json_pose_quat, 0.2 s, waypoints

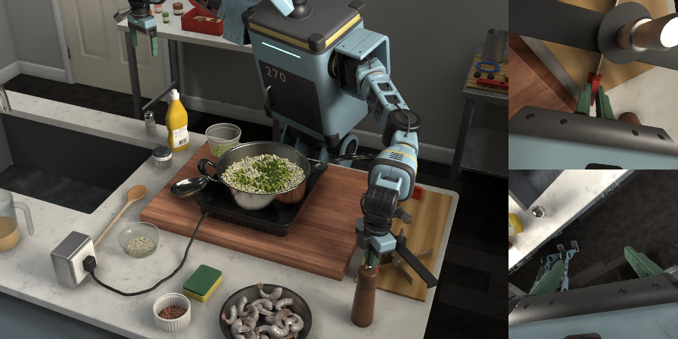R 337 -488 248, 0 0 -100, 0 -100 0, 110. L 493 661 45, 2 0 -100, 38 92 0, 11. Base. Camera 1527 1280 1152, -58 -59 -57, -71 71 0
{"right": {"position": [0.337, -0.488, 0.248], "rotation": [0.001, -1.000, 0.001, -0.001], "gripper": 0.110}, "left": {"position": [0.493, 0.661, 0.045], "rotation": [0.011, 0.196, 0.981, 0.000], "gripper": 0.011}, "base": [0.000, 0.000, 0.000]}

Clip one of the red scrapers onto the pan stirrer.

{"right": {"position": [0.339, -0.486, 0.249], "rotation": [0.000, -1.000, 0.001, 0.000]}, "left": {"position": [0.493, 0.661, 0.032], "rotation": [0.007, 0.196, 0.981, -0.003], "gripper": 0.000}}
